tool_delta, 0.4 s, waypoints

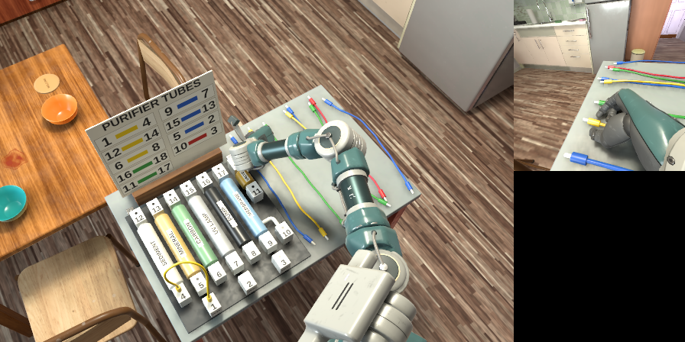R -19 1277 879, -32 77 56, 87 0 49, 12, tips 15 28 125, 15 66 125, 6 43 74, -10 40 66, -21 39 60. Base. Camera 2092, 0 87 50, 100 1 0

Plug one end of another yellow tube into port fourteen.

R499501505500500500499t499500499i500500500m500500500l500500500 B500500500
